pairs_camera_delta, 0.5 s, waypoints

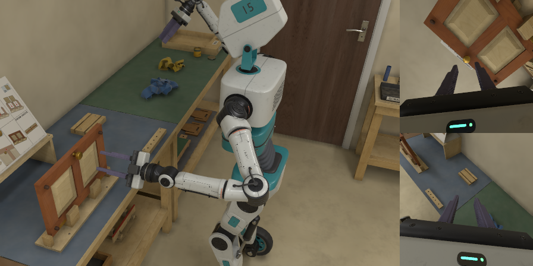R -184 -475 2037, -64 75 20, -38 -53 76, 44. L -351 101 1461, -95 -20 25, -22 98 -5, 48. Base. Camera 1194, 2 -83 -56

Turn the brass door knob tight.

done
